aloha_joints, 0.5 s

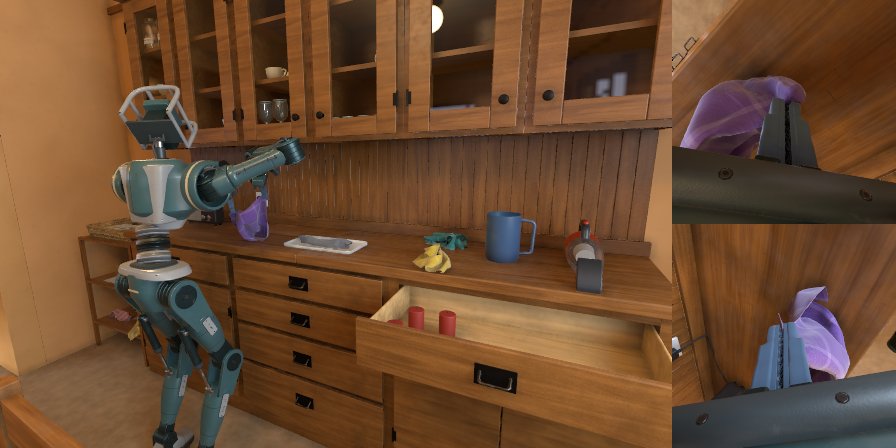R joints 127 54 -109 129 -89 67 138, 421 -152 407, 45 20 -87, -77 -41 -49, 2. L joints 90 21 -81 116 81 -99 40, 387 23 333, 22 -1 -97, 78 60 17, 2. Torso joints 438. Base. Camera -851 -1266 599, 85 50 -20, 50 -87 -3
[1.573, 0.364, -1.413, 2.018, 1.415, -1.724, 0.700, 0.02, 2.212, 0.949, -1.900, 2.255, -1.561, 1.170, 2.415, 0.02, 0.438, 0.000, 0.000, 0.000]

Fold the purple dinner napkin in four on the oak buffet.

[1.658, 0.464, -1.365, 2.062, 1.464, -1.743, 0.394, 0.03, 2.273, 0.853, -1.903, 2.223, -1.501, 1.238, 2.630, 0.03, 0.438, 0.000, 0.000, 0.000]
